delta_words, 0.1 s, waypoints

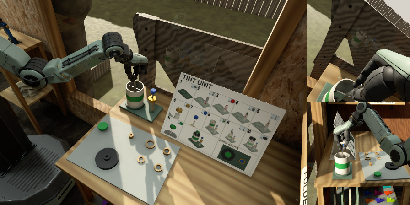R -58 583 762, 2 100 2, 63 -3 78, 0, tips 20 40 149, 22 62 150, 8 53 79, -14 50 71. Camera 770, 4 70 71, 100 -5 0

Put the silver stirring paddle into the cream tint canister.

R down 15 tipaway 0t501508498i500500499m500500500r500499500
